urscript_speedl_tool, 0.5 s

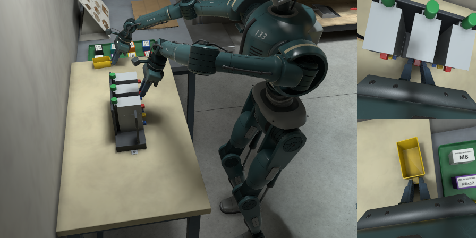R -330 978 1534, -48 86 -14, -28 0 96, 15. L -144 856 1118, -43 90 -8, -17 0 98, 22. Base. Camera 1875, 0 67 74, 100 0 0

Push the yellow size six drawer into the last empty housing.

speedl(in_tool([0.023, -0.017, -0.051, 0.00, 0.00, 0.00]), a=5) # right
rq_move(238) # right
speedl(in_tool([-0.023, 0.000, -0.022, 0.00, 0.00, 0.00]), a=5) # left
rq_move(205) # left
set_base([0.000, 0.000, 0.000])
